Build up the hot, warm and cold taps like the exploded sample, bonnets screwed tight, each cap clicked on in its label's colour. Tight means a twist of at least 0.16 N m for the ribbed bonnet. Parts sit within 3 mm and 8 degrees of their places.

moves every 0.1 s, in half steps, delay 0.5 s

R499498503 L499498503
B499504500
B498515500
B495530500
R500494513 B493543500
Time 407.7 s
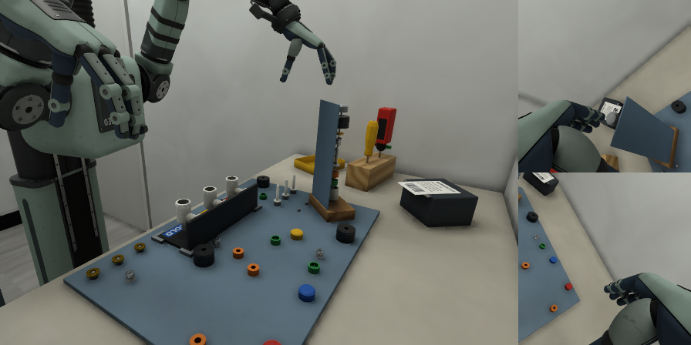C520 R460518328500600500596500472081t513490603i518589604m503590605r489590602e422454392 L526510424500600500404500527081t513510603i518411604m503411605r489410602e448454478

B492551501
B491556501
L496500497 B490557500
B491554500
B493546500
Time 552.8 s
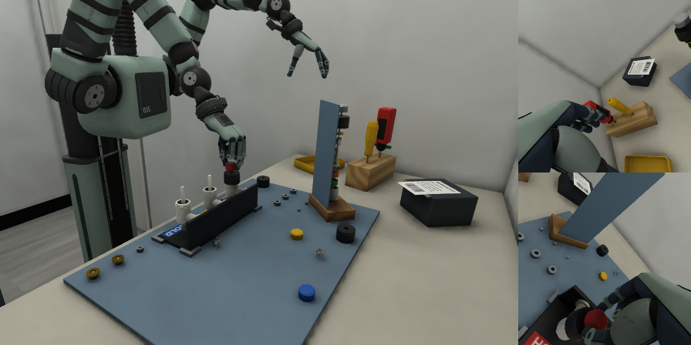C520 R486559418500600500580500440013t513520604i512555605m506536560r492534553e425453432 L535510483499600500404499527081t513510603i518411604m503411605r489410602e454453533

hold
R496496500
hold
R498498501i500498500
R498500501t500501500i500499500
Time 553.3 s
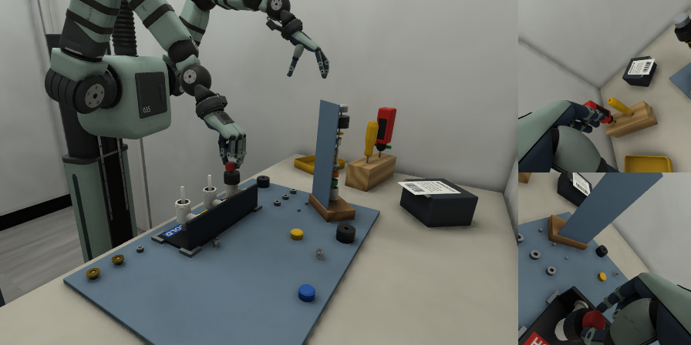C520 R487558418500600500580500440013t513520605i512555606m506536560r492534553e424452432 L535510483499600500404499527081t513510603i518411604m503411605r489410602e454453533

R498502501t500499500i500501500
hold
Rt500498500i500501500
Rt500498500i500501500
Rt500496500i500503500
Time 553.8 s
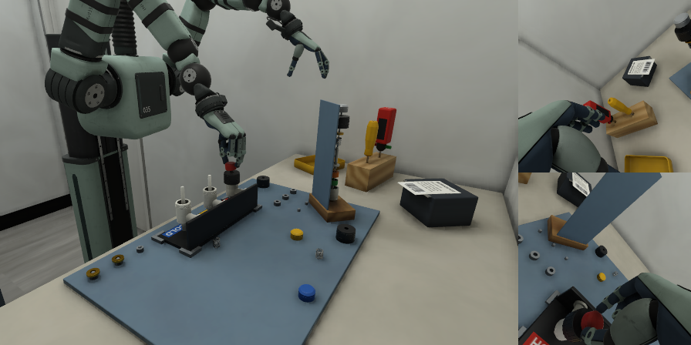C520 R486557418500600500580500440013t513520605i512555606m506536560r492534553e424452432 L535510483499600500404499527081t513510603i518411604m503411605r489410602e454453533

Rt500494500i500508500m500500501r500500501
R498496501t500496500
R498478501t500498500m500500502r500500502
R498458501
R496452502
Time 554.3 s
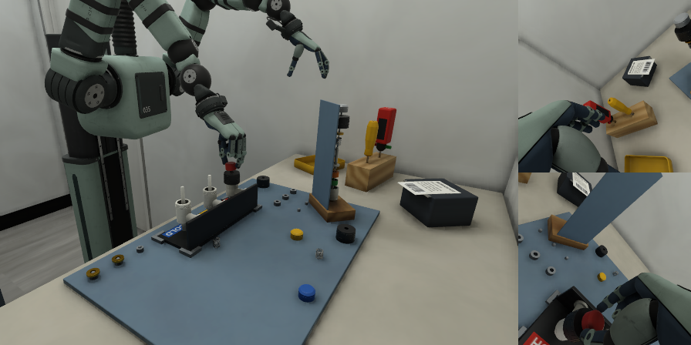C520 R486558418500600500580500440016t513518605i512557606m506536560r492534553e424452432 L535510483499600500404499527081t513510603i518411604m503411605r489410602e454453533

R496454500
R497472499t500501500i500499500
hold
hold
hold
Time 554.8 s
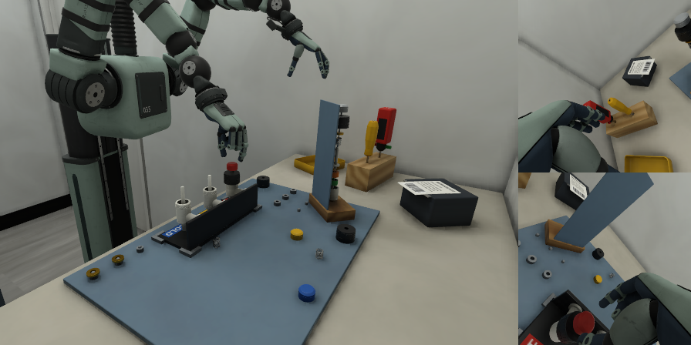C520 R487552418500600500580500440024t512514605i512565606m506536562r492534555e420451432 L535510483499600500404499527081t513510603i518411604m503411605r489410602e454453533

R496498502
Rt500497500i501504500m499500503
Rt500490501i503512501m499504519
Rt500481500i504519500m499523536
Rt500479499i505517499m499544538
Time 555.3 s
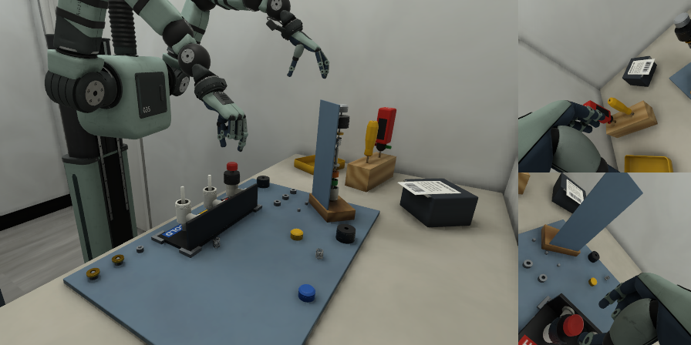C520 R487547418500600500580500440023t512515605i512564606m506536562r492534555e415449433 L535510483499600500404499527081t513510603i518411604m503411605r489410602e454453533

Rt500484498i505513498m499547523
Rm502530506
Ri502504499m502515499
hold
hold
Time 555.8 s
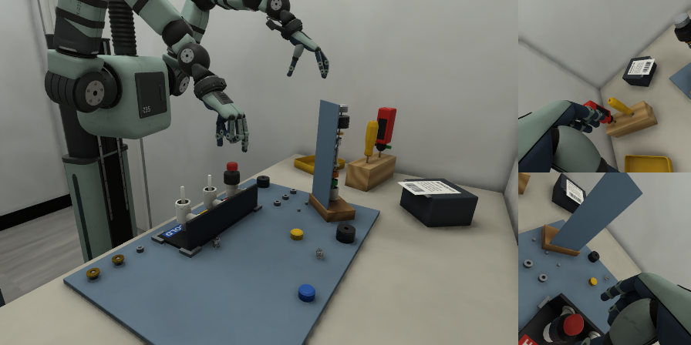C520 R486547418500600500580500440049t512501605i516579606m504547592r492534555e415449433 L535510483500600500404499527081t513510603i518411604m503411605r489410602e454453533

R512496488t500506501i500498501m500496500
R525496473500498500500t500510501i500494501m500492500
R539508455500492500500t500512501i500491501m500489500
R550524441500486500500t500511500i500490500m500489500
R556536436500482500500t500511500i500490500m500489500
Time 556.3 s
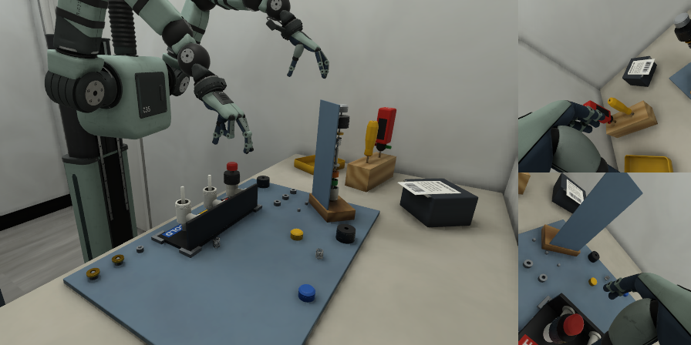C520 R486547418500600500580500440081t512490603i520589604m506589605r492534555e415449433 L535510483499600500404499527081t513510603i518411604m503411605r489410602e454453533

R556544436500480500500t500511500i500490500m500489500
R555546439499480498500t500512500i500490500m500489500
R553546439499480498500t500506500i500489500m500490500
R553548439499480498500t500504500i500493500m500495500
R553550439502480499500t500503500i500495500m500496500
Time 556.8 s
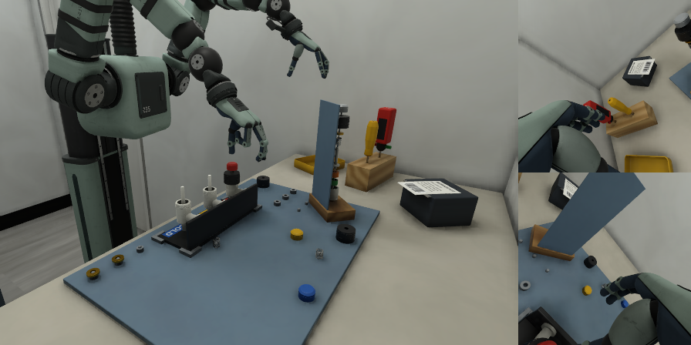C520 R496551407500600500584500446060t512504605i520578605m506576605r492534555e422452425 L535510483500600500404500527081t513510603i518411604m503411605r489410602e454453533

R555550439502480499500t500499500i500499500m500499500
R555546439499480498500t500501500i500498500m500499500r500500499
R553544439499482498500i500498500r500500501
R549540444499484498500t500502500m500499500r500499500
R539532457499490498500t500502500r500500499
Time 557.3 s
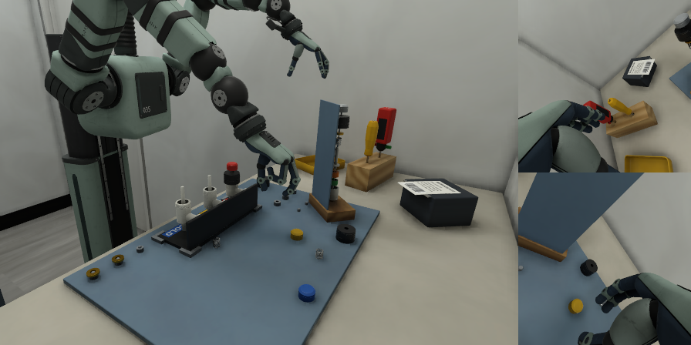C520 R512564390500600500593500463035t512516605i520563606m505562605r492534555e435465409 L535510483500600500404500527081t513510603i518411604m503411605r489410602e454453533

R527522472i500499500r499500500
R512510488r500500501
Rr500500501
hold
hold
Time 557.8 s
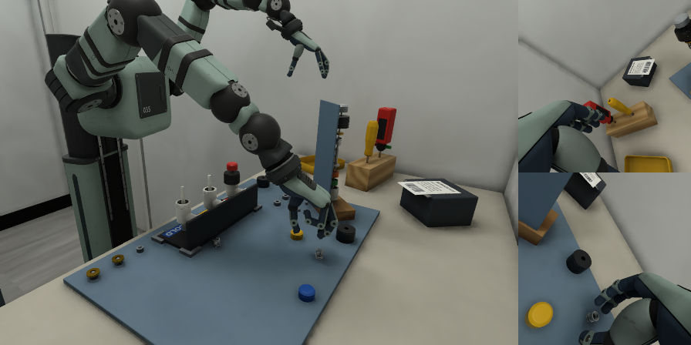C520 R527577373499600500598501479031t512517605i520561605m505560605r492534555e446486398 L535510483500600500404500527081t513510603i518411604m503411605r489410602e453453533

hold
hold
hold
R499496503
hold
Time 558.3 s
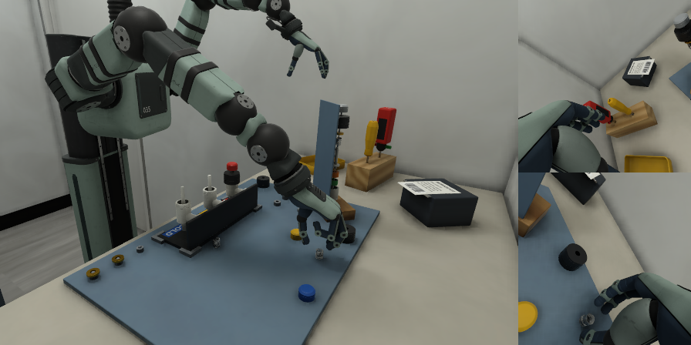C520 R530580371500600500598500480029t513518605i520560605m505560605r491534556e448492397 L535510483499600500404499527081t513510603i518411604m503411605r489410602e453453533

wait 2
R501510502t500504500i500496500m500497500
R503520501t500507500i500492500m500494500
R501522502t500510500i500494500m500491500
R499516503t500505500i500494500m500495500
R498508501t500504500i500495500m500495500
Rt500502499i500498499m500499499
Rt501507498i499496499m500497499r500500498
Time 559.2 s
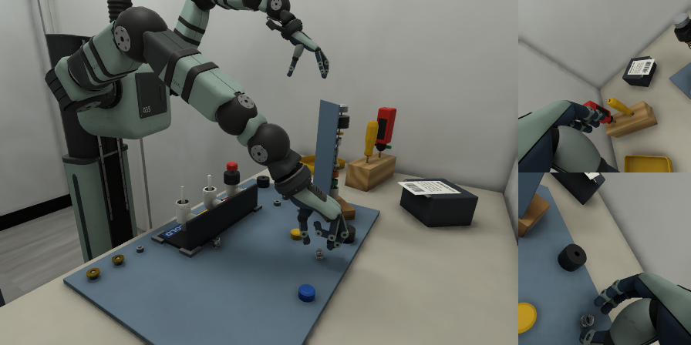C520 R530580371500600500598500480028t513519605i520559606m505559605r491534556e449493397 L535510483500600500404499527081t513510603i518411604m503411605r489410602e453453533

Rt500501500i500499500m500498500r501500500
Rt500503500i500497500
Rt500506499i500496499m500497499r500500498
Rt500507498
R497494504t500508498i499496499m500496499
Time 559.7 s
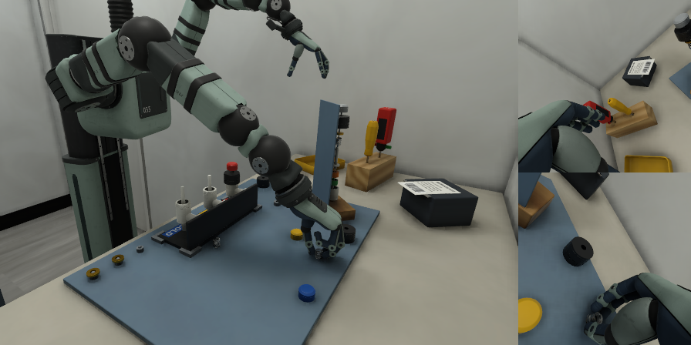C520 R530585370500600500598500480011t513527605i520550605m505551605r491534556e450496397 L535510483500600500404499527081t513510603i518411604m503411605r489410602e453453533

R497476504i499496499r500500498
R492454506r500500498
R469438519t501506498r500500498
R443432534500502500500t501505499i499497499m499497499r500501498
R426436544500504500500t501504499i499498499m499498499
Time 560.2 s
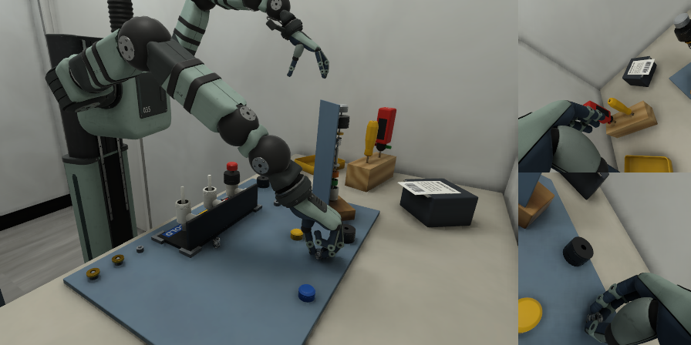C520 R530585370500600500598500480008t513529605i520549605m506550605r492534553e450496397 L535510483500600500404499527081t513510603i518411604m503411605r489410602e453453533

R417444548500504500500t500503499r500501500
R415450549501504502500t500503499m500499499r500500502
R414452552501504502500
R413456550501506502500t500506498m500498499
R412458553t500508498i500497499m500497499r500500499
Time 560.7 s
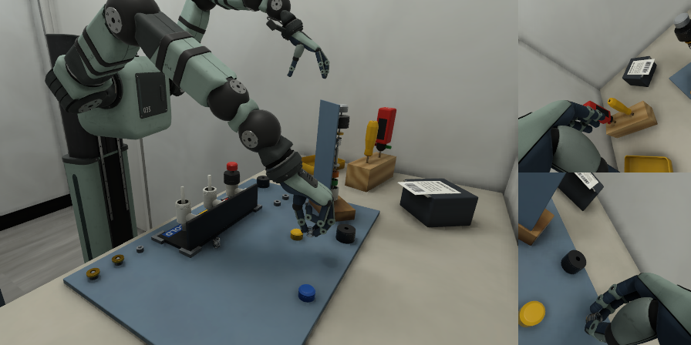C520 R524573374500600500598500479008t513529605i520548606m506550606r492534550e444483398 L535510483499600500404499527081t513510603i518411604m503411605r489410602e453453533

R412460553500504500500i500496499r500500498
R414464552500504500500
R420474547499504503500m500496498r500501498
R430484540t501506498e455472546
R453496527t500505498i499497499e485480553
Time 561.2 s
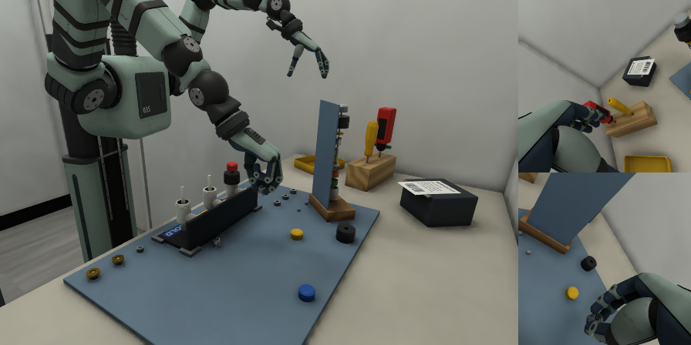C520 R501559387501600500597499475008t513528605i520549605m505550605r492535552e425461404 L535510483499600500404499527081t513510603i518411604m503411605r489410602e454453533

R475504516t500504499i499498499m500497499e511488550
R491504509t500505499r500499501e514496529
R497500504t500507498i499497499e506498508
Rr499500500e504500498
Rm500496498r500501499
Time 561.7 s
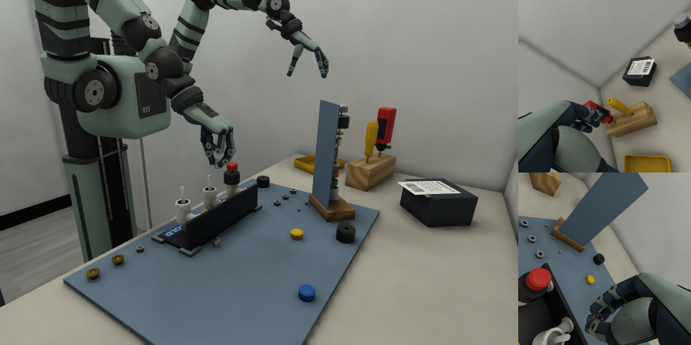C520 R479550399500600499596500471007t513529605i520548605m505550605r492535549e407450414 L535510483500600500404499527081t513510603i518411604m503411605r489410602e454453533

hold
hold
R499508503
R497516504
R497518504
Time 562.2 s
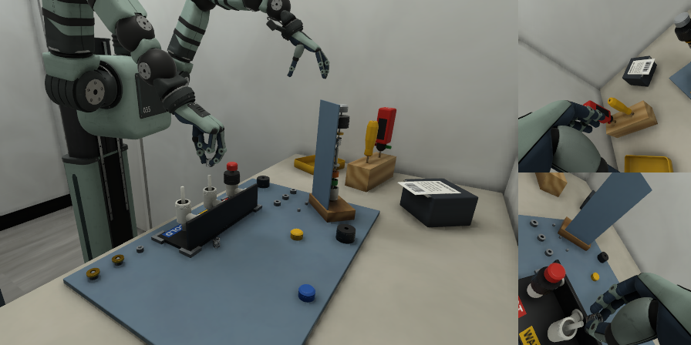C520 R476551401500600500596500472007t513529604i520548605m505550605r491535549e408448421 L535510483499600500404499527081t513510603i518411604m503411605r489410602e454453533

R498516501
R498518501
R498522501
R499524503
R499522503
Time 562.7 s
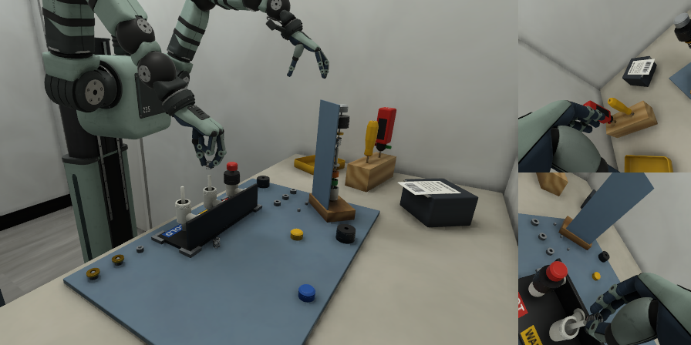C520 R476553402500600500596500472007t513529604i520548605m505549605r492536549e409449421 L535510483500600500404499527081t513510603i518411604m503411605r489410602e454453533

R498522501
R498522501
R498514501
R498506501
hold
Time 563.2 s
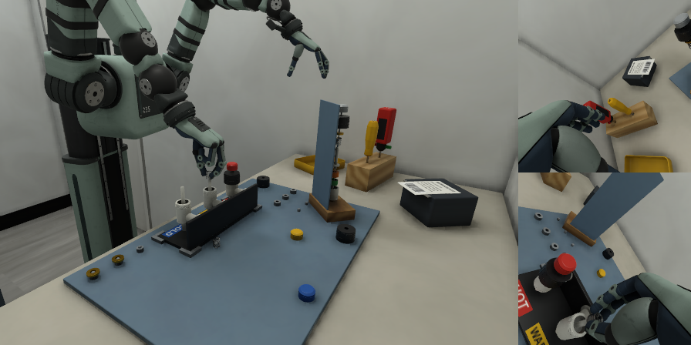C520 R476560402500600500596500472007t513529604i520548605m505549605r492536549e415451417 L535510483500600500404499527081t513510603i518411604m503411605r489410602e454453533

hold
hold
R499500503t500504499i500498499m500498499
Rt500501500i500499500m500499500
R498500501t500499500i500501500m500501500
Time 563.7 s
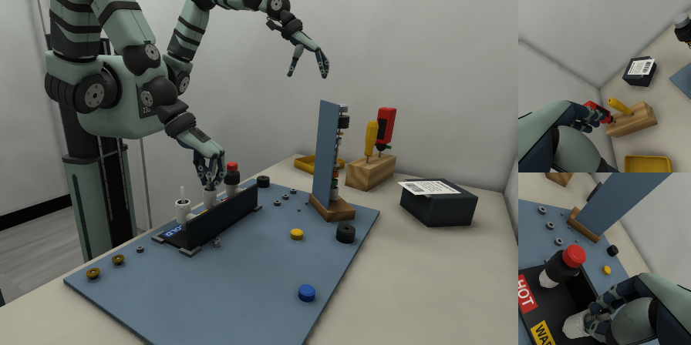C520 R476564402500600500596500472007t513529604i520548605m505549605r492536549e418453415 L535510483499600500404499527081t513510603i518411604m503411605r489410602e454453533

hold
Rt500499500i500502500m500501500
R498496501t500499500m500501500
R499478503t500495500i500505500m500505500
R499458498t500492500i500509500m500509500r500499503
R502454486502492499500t500492500i500509500r500498505
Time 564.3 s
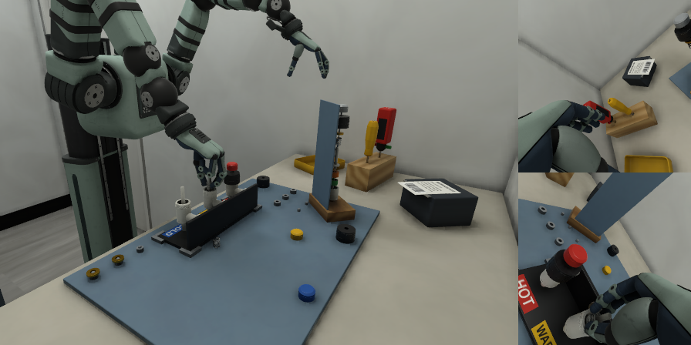C520 R476564402500600500596500472009t513528605i520549605m505550605r492536549e418453415 L535510483499600500404499527081t513510603i518411604m503411605r489410602e454453533

R504462471504482498500t500495500r500498505
R507476463505472497500r500499504
R507490463505466497500
R508498465506464499500
R507502468506464499500
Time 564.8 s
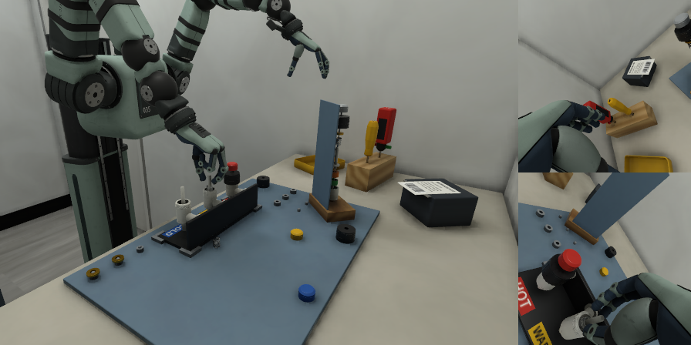C520 R476560401500600500596500472019t512523605i520554605m505555605r492535549e415451417 L535510483499600500404499527081t513510603i518411604m503411605r489410602e454453533

R505504469504464500500
R505506469504464500500
R509510472507464501500
R507516472505464502500
R506520475505464502500
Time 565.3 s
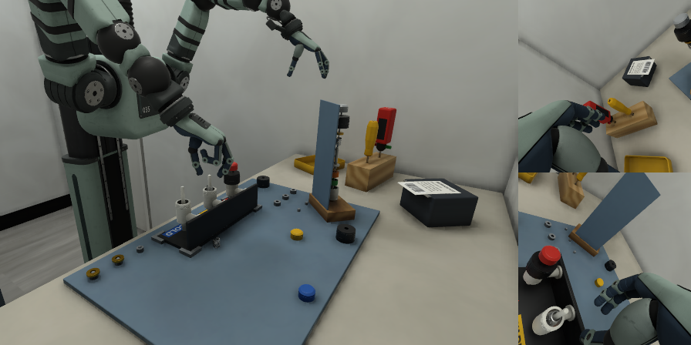C520 R478554392500600505600500497029t512518605i520560605m505560605r492534555e407455404 L535510483499600500404499527081t513510603i518411604m503411605r489410602e454453533

R506522480505464502500
R504526485505464502500
R503528488505464502500
R502530490504466503500
R503532492504464503500
